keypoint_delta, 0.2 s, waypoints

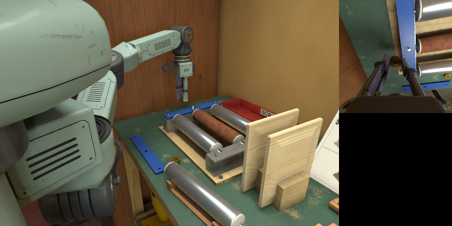R 39 365 944, 0 100 0, 30 0 -95, 28. Base. Camera 477, -2 42 91, 100 6 0

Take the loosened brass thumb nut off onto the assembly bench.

R449568540503500471495500528 B500500500
